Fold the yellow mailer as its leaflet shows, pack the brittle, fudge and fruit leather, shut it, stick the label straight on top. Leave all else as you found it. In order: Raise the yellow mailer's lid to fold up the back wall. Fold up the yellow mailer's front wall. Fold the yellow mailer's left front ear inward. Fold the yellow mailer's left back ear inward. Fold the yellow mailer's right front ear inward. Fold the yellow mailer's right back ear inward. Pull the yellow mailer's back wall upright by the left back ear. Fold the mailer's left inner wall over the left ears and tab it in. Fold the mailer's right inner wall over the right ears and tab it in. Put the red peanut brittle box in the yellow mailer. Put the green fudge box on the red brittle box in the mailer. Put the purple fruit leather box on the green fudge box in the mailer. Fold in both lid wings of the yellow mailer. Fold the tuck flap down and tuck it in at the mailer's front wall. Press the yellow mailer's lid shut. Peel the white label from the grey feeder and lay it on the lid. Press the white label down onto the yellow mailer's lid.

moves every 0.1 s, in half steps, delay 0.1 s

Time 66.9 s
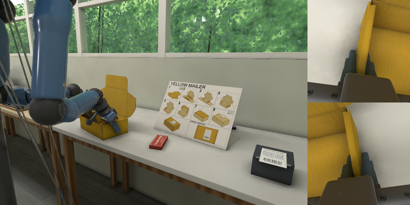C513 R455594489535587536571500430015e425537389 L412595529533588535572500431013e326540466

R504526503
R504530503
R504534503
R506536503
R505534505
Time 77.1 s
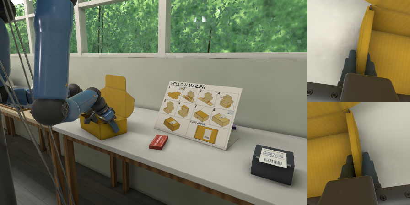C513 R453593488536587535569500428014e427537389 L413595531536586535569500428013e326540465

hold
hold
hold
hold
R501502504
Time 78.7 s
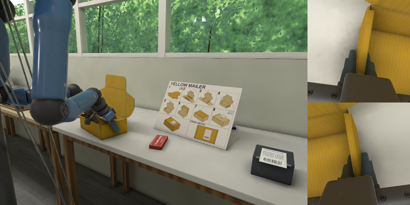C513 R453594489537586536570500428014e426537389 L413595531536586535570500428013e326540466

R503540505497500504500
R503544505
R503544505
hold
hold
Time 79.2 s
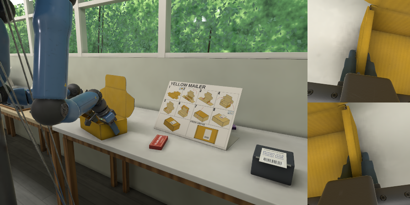C513 R453596488535587534570500428015e426538390 L413595531536586535570500428013e326540466

hold
R509534508503500494516 L498518498498502500517
R509534508503500494540 L498512498498502500540
R511532508503502494532 L498508498498502500540
R509524506503502492533 L499502496500502500540
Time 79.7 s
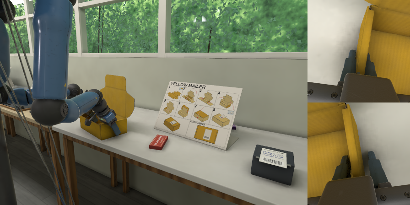C513 R453596489533588534570501429050e426538390 L413595531536587535569500428023e326541466

R501500496 L490478490500500498540
R488474486 L479452482500500498531
R480450478 L476436477
R475436473 L473436473
R475436473 L473438473
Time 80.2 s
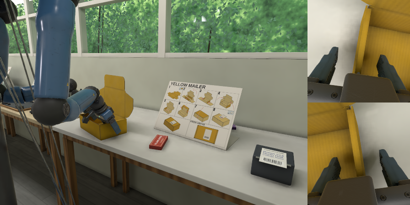C513 R450590486535587534570500428076e428537386 L409586527536587534569500428075e321540462

R476442475 L476442477
R486468485 L488466488
R496492497
hold
hold
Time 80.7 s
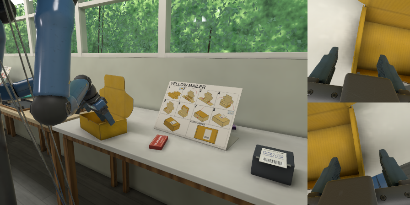C513 R445578481536586535570500428076e431535381 L404574522536586535569500428075e316538460

R500502500 L498502500
hold
hold
R502502502 L498502500
hold
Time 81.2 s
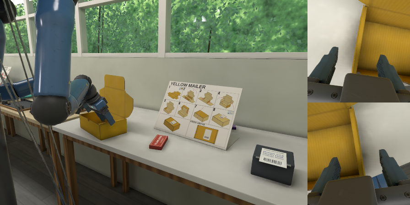C513 R445578481536586535570500428076e431535381 L404574522536587535569500428075e316538460

hold
hold
R528470491503496507504 L488482490504522511510
R558442482504492511500 L475466481506542521500
R578444476501488504500 L470470476508548524500
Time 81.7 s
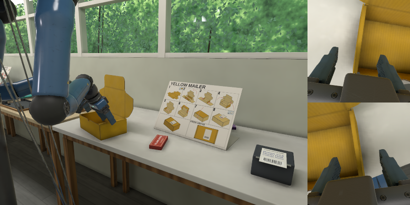C513 R448576481534587536571502429076e428534380 L402573521536587533564503423075e316538459

R588456474497484495500 L470482476510550524500
R595462473496482491500 L470494476510552524500
R597464471494480491500 L470502476508552522500
R598468475493480493500 L470506476508552522500
R599470482492484497500 L470506476508552522500
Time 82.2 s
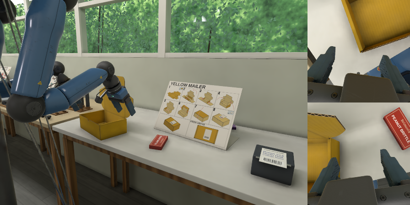C513 R472563473529587539581499441080e409536390 L394569514530592525518520404085e313537457

R599476502492492501500 L470508474508552522500
R595484528493498505500 L472508475507552520500
R581492556495502507500 L472506476507554520500
R564498573497504508500 L470504476505554519500
R535498553499502506500 L468506474503554517500
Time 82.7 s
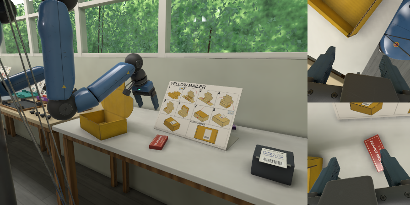C513 R498557478525590536585498447080e427541414 L386570508522596519464526410085e308535454

R509498518 L468506474503554517500
L468504474503554517500
L466504473501554516500
L468506474501556514500
L472506476499556514500
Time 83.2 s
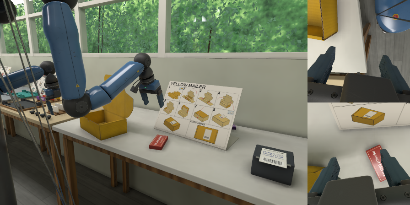C513 R502557485522591536585500447080e434541420 L377572500514598511420518443085e304532452

L470506476497554514500
L470506476498554512500
L468504474498556512500
L470504474496556511500
L470504474494556509500
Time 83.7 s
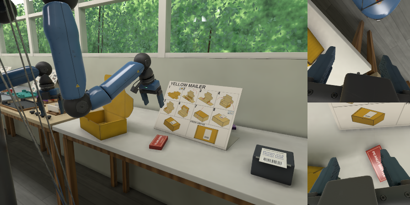C513 R503557485523591536585500447080e434541420 L369573493506600505400506493085e298529449

L470504476494554509500
L480504486497534506500
L495502495
hold
hold
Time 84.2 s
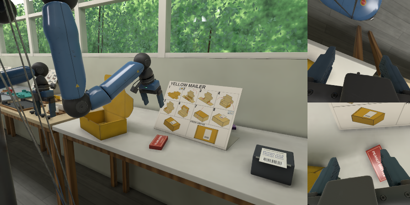C513 R503557485523591536585500447080e434541420 L363574488500600500404500529085e294527448

hold
hold
hold
L502498502
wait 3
B500499500
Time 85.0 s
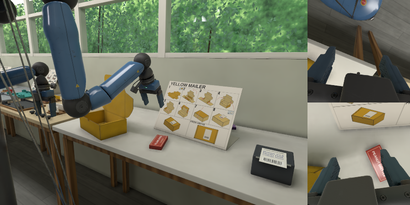C513 R503557485523591536585500447080e434541420 L363574489500600500404500529085e295527448

B502494500
B503486500
B505477500
B507469500
B508462501
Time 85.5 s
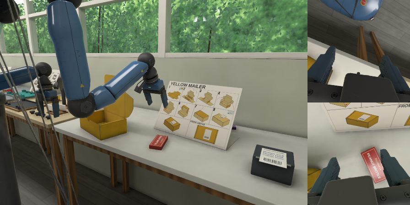C513 R509557482523591536585500447080e439541418 L370574486501600500404501529085e300527446

B509456501
B511451500
B512447500
B513443501
B513439501
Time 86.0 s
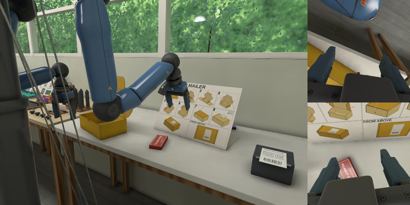C513 R535557473523591536585500447080e464541409 L396574477501600500404500529085e325527437

B514436500
B514435500
B514435501
B514436501
L498500500 B514438500
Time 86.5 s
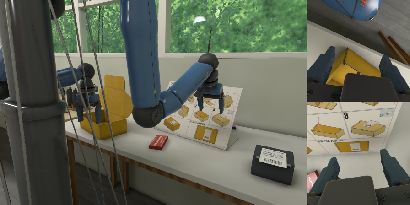C513 R570557461522591536585500447080e498541397 L431574464500600500404500528085e359527424

B513441500
B512444501
B511448501
B510454500
B509460500
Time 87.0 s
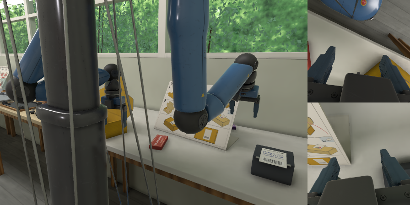C513 R601557450522591536585500447080e530541386 L461574453500600500404500528085e390527413

B507467500
B505475500
B504482500
B503490500
hold
